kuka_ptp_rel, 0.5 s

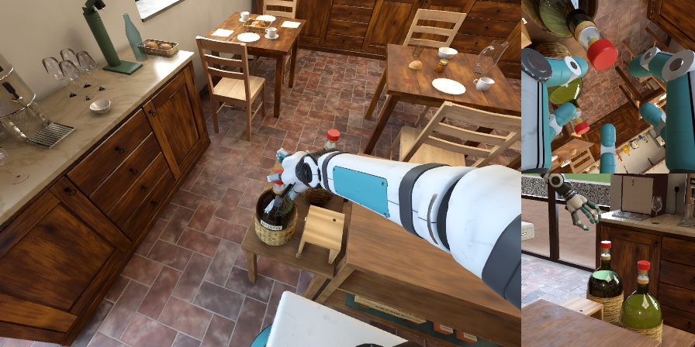R joints -36 -4 134 0 11 16, 468 301 496, 51 37 -78, 76 23 61, 73, tips 0 -45 146, 43 -14 146, 26 36 147, -26 36 146, -42 -14 146. Torso joints 719. Camera 12 216 1041, 60 23 -77, 37 -93 0

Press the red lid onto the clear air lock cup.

PTP_REL {A1 0.06, A2 -0.38, A3 0.71, A4 0.30, A5 -1.02, A6 -0.32}
GRIP(73.0)
